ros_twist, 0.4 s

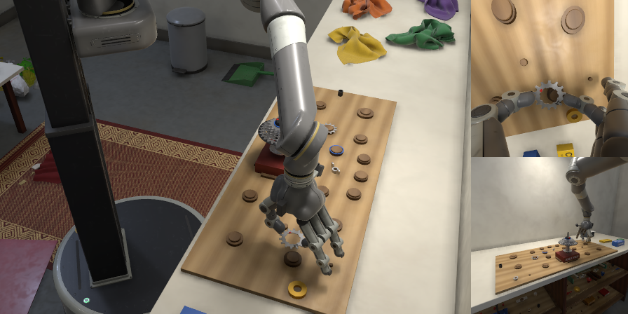R 353 -572 62, 0 -1 -100, 57 -82 1, 47, tips 0 -37 160, 30 101 174, 0 34 162, -30 105 172. Base. Camera 22 -1267 924, 21 74 -64, 96 -28 -1

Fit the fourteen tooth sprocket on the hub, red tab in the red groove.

twist: {linear: {x: 0.052, y: 0.194, z: 0.121}, angular: {x: 0.00, y: -0.01, z: 0.52}}
gripper: {position: 0.032}
thumb: {thumb_x: 0.000, thumb_y: 0.003, thumb_z: -0.004}
index: {index_x: 0.000, index_y: 0.000, index_z: 0.000}
middle: {middle_x: 0.000, middle_y: 0.000, middle_z: 0.000}
ring: {ring_x: 0.000, ring_y: -0.015, ring_z: 0.006}
cmd_vel: {linear: {x: 0.000, y: 0.000}, angular: {z: 0.000}}
